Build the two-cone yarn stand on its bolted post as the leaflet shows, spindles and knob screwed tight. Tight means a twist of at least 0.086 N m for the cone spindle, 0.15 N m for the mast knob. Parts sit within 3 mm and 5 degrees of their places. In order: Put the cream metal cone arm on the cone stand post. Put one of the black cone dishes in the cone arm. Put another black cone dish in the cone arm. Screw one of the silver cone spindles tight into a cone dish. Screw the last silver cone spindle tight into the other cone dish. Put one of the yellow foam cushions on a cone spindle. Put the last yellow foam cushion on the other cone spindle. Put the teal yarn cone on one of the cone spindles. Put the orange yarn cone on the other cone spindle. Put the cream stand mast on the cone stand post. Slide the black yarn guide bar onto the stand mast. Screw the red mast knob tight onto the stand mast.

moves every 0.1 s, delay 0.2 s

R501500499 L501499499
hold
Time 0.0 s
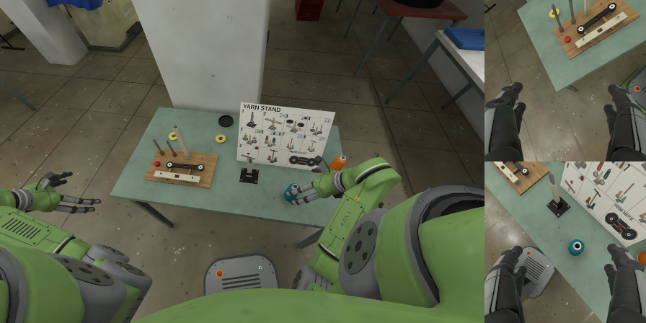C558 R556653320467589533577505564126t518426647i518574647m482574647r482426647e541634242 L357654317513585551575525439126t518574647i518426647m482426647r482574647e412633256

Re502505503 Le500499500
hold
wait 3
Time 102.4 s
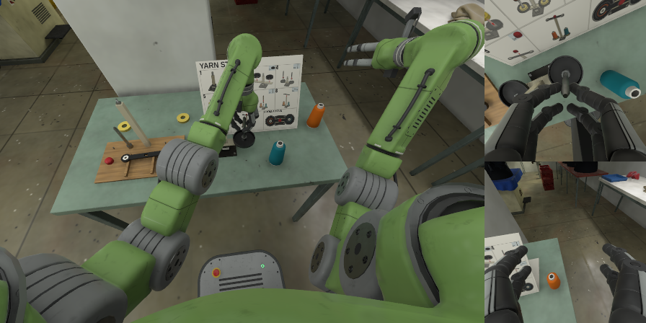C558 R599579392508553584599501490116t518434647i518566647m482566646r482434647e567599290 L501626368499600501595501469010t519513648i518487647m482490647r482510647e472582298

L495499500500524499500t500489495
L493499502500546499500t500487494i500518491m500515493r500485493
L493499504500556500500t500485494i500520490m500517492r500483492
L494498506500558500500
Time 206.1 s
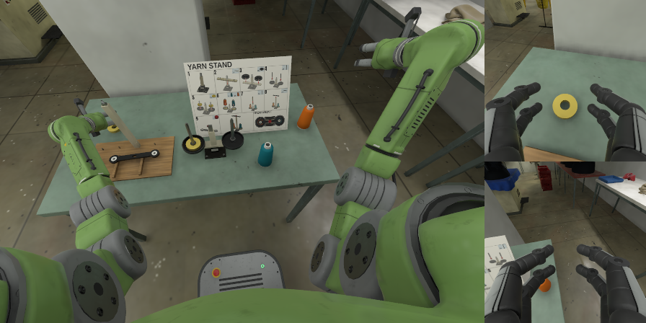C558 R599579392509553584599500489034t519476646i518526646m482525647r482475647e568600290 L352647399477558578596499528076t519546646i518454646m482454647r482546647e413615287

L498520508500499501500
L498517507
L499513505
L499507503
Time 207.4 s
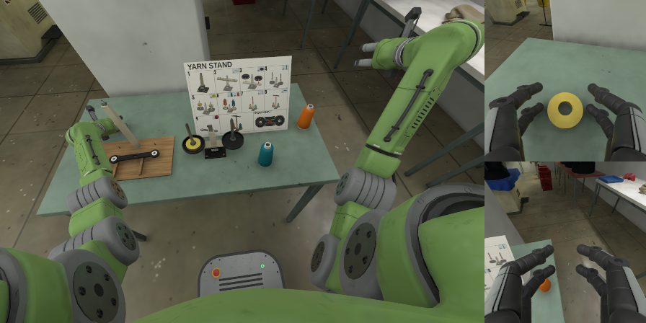C558 R599579392509553584599500489034t519476646i518526646m482525647r482475647e568600290 L351659404476558578596500529061t519538647i518461647m482461647r482539647e410612293

Lt500490498i500515497m500515497r500485497
Lt500482495i500526493m500527493r500473493
Lt500477493i500532489m500535488r500465488
Lt500488496i500517494m500530491r500470491
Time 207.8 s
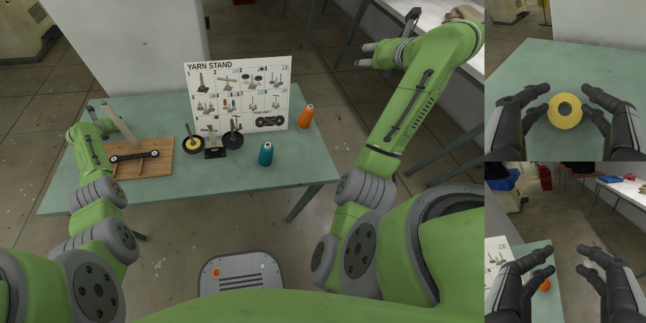C558 R599579392509553584599500489034t519476646i518526646m482525647r482475647e568600290 L351659404476558578596500529039t519528645i518473645m482466646r482534646e410612293

Lt500514504i500481506m500504500r500496500
Lt500518506m500505500
Lm500506500r500494500
Lm500508500r500493500
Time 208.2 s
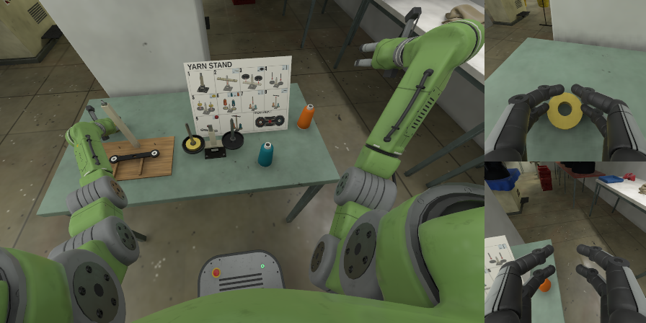C558 R599579392509553584599500489034t519476646i518526646m482525647r482475647e568600290 L351659404476558578596500529022t519521644i518484643m482466647r482534647e410612293

Lr500492500
Lm500509499r500491499
Lm500510498r500490498
L501498499m500511498r500489498
L501490499m500512498r500488498
L501478499r500487498
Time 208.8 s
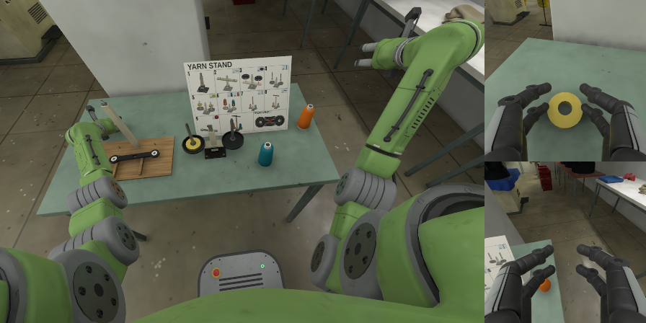C558 R599579392509553584599500489034t519476646i518526646m482525647r482475647e568600290 L351659404476558578596500529043t519529646i518471646m482466648r482534647e410612293

L502465499m500513497
L504454500m500514497r500486497
L508445501m500515497r500485497
L514440501r500484497
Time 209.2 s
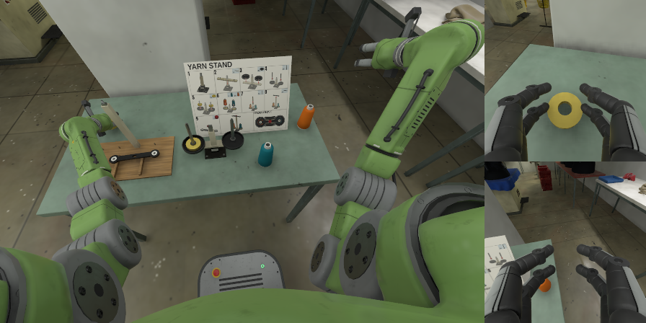C558 R599579392509553584599500489034t519476646i518526646m482525647r482475647e568600290 L351651404476557578596500529043t519529646i518471646m482466647r482534647e411612292

L522441502m500516496e507490504
L531445503r500483496e511492506
L542454505m500517496r500482496
L550462507m500518496r500481496
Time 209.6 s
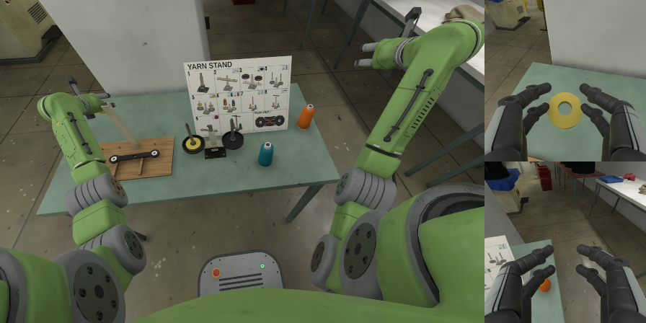C558 R599579392509553584599500489034t519476646i518526646m482525647r482475647e568600290 L357626405476557578596500529043t519529646i518471646m482467647r482534647e414607292

L557474507
L561483508m500519495r500480495
L562493508m500520495r500479495
L561498508
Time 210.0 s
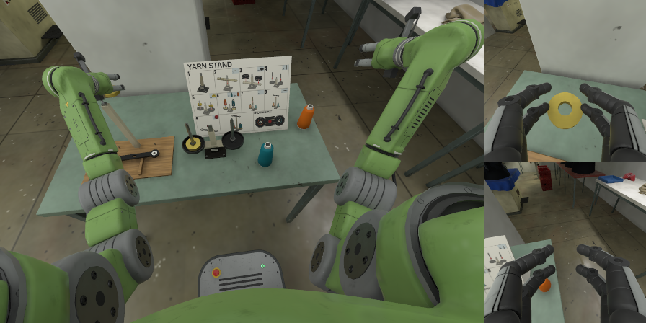C558 R599579392509553584599500489034t519476646i518526646m482525647r482475647e568600290 L378610407476557578596500529043t519529646i518471646m482467647r482534647e423606294

L555502506m500521494r500478494
L547503505r500477494
L536504504m500522494
L526502503m500523494r500476493
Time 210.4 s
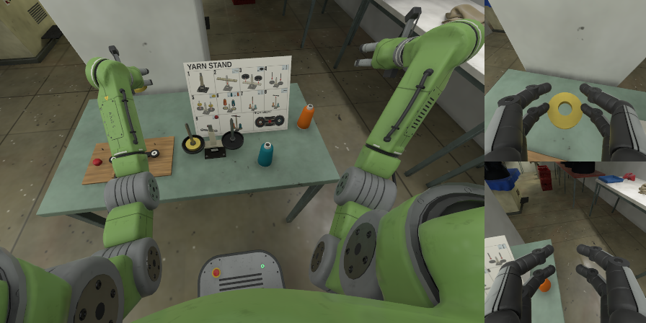C558 R599579392509553584599500489034t519476646i518526646m482525647r482475647e568600290 L403609410476557578596500529043t519529646i518471646m482467647r482533647e435608294

L514502501
Lm500524494r500475493
hold
Lm500525493r500474492
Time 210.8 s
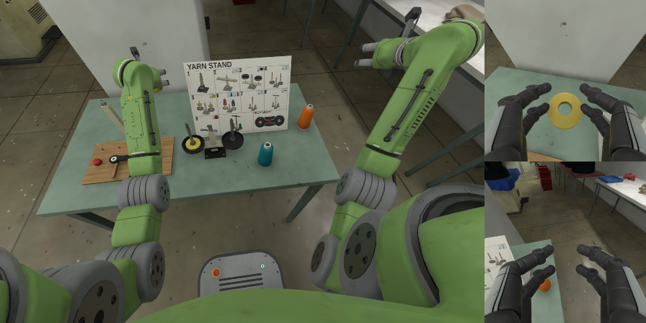C558 R599579392509553584599500489034t519476646i518526646m482525647r482475647e568600290 L415610412476557578596500529043t519529646i518471646m482467647r482533647e440609294

Lm500526493r500473492
hold
Lm500527492r500472491
L499499498m500528492
Lr500471491
Lm500529492
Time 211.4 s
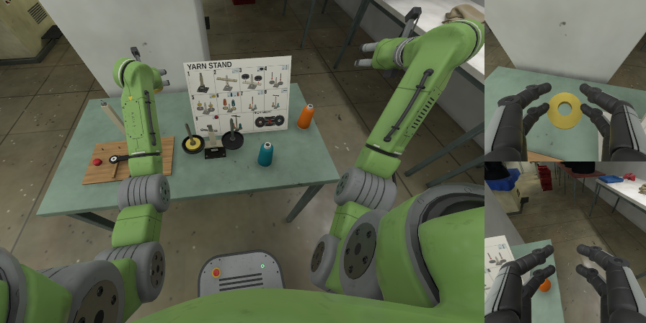C558 R599579392509553584599500489034t519476646i518526646m482525647r482475647e568600290 L415611412476558578596500529043t519529646i518471646m482467647r482533647e440609294

Lm500530491r500470490
hold
Lm500531491r500469490
B499499500
Lm500532490r500468489 B498498500
Lm500533490 B497496500
Lr500467489 B496495500
Lm500534489 B496494500
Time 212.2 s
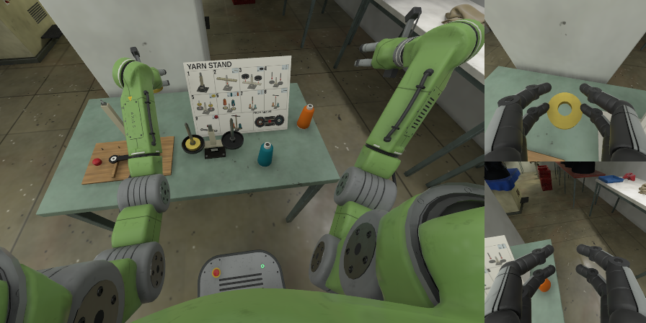C558 R599579392509553584599500489034t519476646i518526646m482525647r482475647e568600290 L415611412476558578596500529043t519529646i518471646m482467647r482533647e440609294

Lr500466488 B495493500
Lm500535488 B495493500
Lr500465488 B494492500
Lm500536488 B494492500
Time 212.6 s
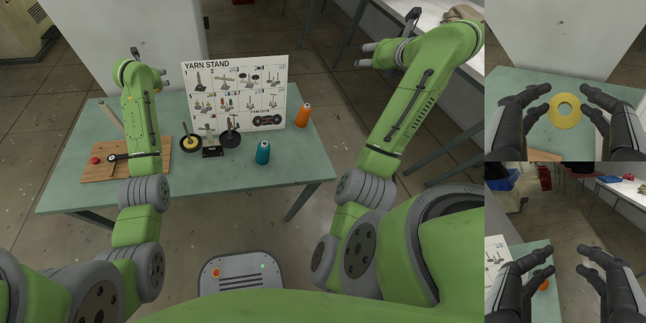C558 R599579392509553584599500489034t519476646i518526646m482525647r482475647e568600290 L415610412476558578596500529043t519529646i518471646m482467647r482533647e440609294

Lr500464487 B494492500
Lm500537487 B494492500
Lr500463487 B494492500
Lm500538487 B494493500
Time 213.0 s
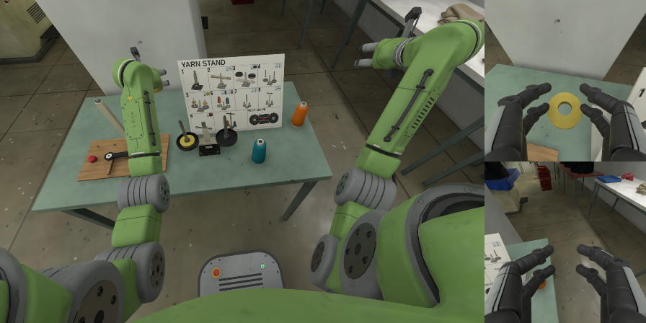C558 R599579392509553584599500489034t519476646i518526646m482525647r482475647e568600290 L415610412476558578596500529043t519529646i518471646m482467647r482533647e441609294

Lr500462486 B495494500
Lm500539486 B496494500
B497495500
Lr500461485 B497496500
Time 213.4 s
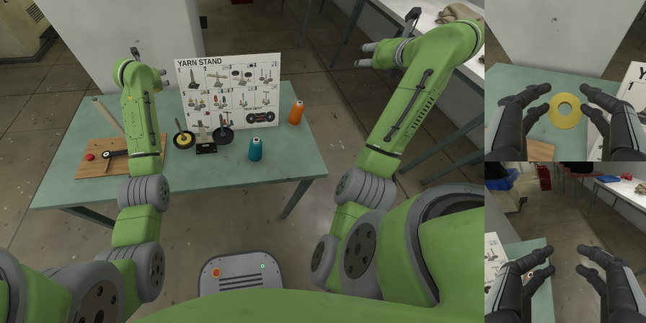C558 R599579392509553584599500489034t519476646i518526646m482525647r482475647e568600290 L415610412476558578596500529043t519529646i518471646m482467647r482533647e440609294

hold
hold
Lm500539485 B499499500
hold
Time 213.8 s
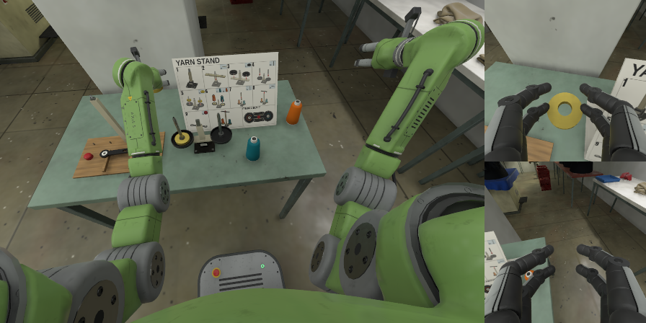C558 R599579392509553584599500489034t519476646i518526646m482525647r482475647e567600290 L415610412476557578596500529043t519529646i518471646m482467647r482533647e440609294

Lm500540485r500460485 B498497500
B497496500
B496495500
B496494500
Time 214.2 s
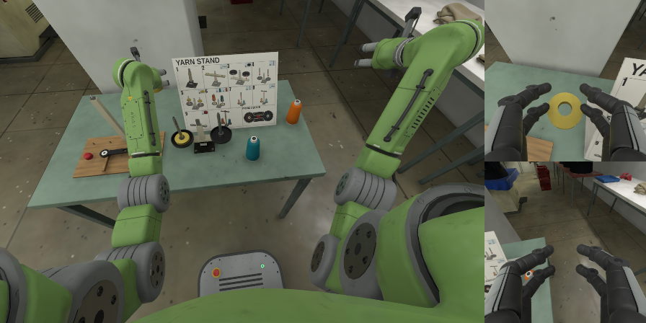C558 R599579392509553584599500489034t519476646i518526646m482525647r482475647e568600290 L415611412476558578596500529043t519529646i518471646m482467647r482533647e440609294

B495493500
B494493500
B494492500
B494492500
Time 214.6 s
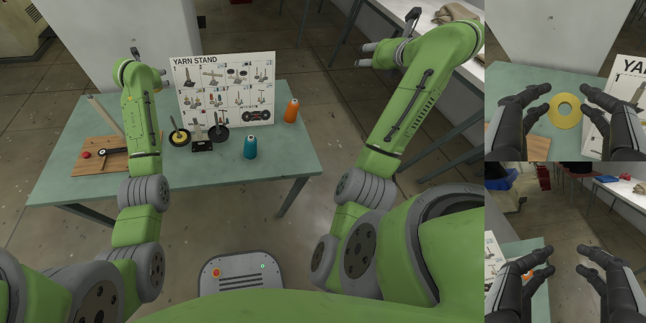C558 R599579392509553584599500489034t519476646i518526646m482525647r482475647e568600290 L415611412476558578596500529043t519529646i518471646m482467647r482533647e441609294

B494492500
B494492500
B494492500
B494493500
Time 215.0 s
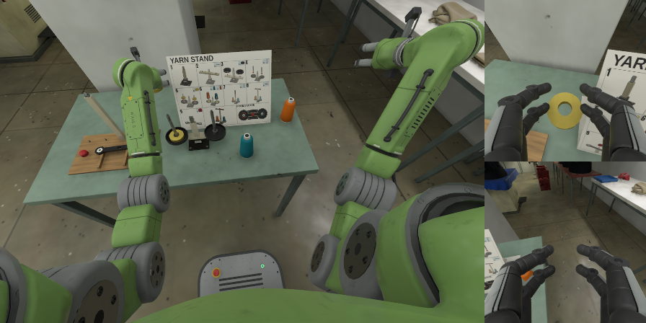C558 R599579392509553584599500489034t519476646i518526646m482525647r482475647e568600290 L415610412476558578596500529043t519529646i518471646m482467647r482533647e440609294

B495493500
B496494500
B496495500
B497497500
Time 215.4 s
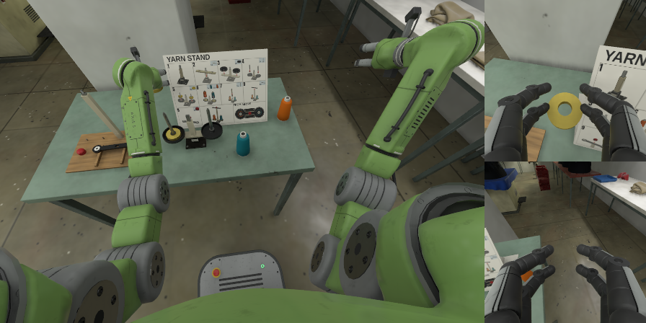C558 R599579392509553584599500489034t519476646i518526646m482525647r482475647e568600290 L415610412476558578596500529043t519529646i518471646m482467647r482533647e440609294

B498498500
hold
B499499500
B498497500
